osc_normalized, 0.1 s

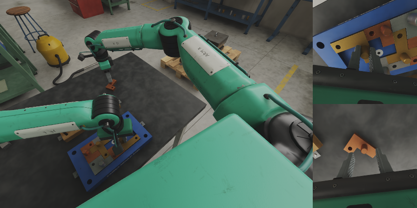R 758 -99 64, 0 1 -100, 100 -9 0, 45. L 372 -23 58, 1 1 -100, 34 94 1, 18. Base. Camera 121 -38 572, 52 -31 -79, -50 -86 0

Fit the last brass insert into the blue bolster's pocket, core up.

[0.000, 0.000, 0.000, 0.000, 0.000, 0.000, 0.18, 0.000, 0.000, -0.002, 0.000, 0.000, 0.000, 1.00, 0.000, 0.000, 0.000]
